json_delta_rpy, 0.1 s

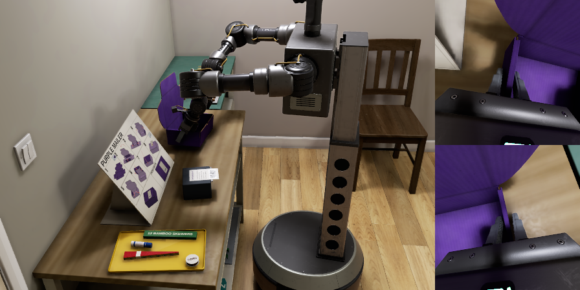R 613 -141 63, 50 1 -87, 3 -100 1, 22. L 607 99 64, 50 1 -86, 2 -100 0, 22. Base. Camera -65 1679 1015, 26 -82 -50, -96 -27 -5

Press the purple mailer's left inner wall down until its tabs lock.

{}
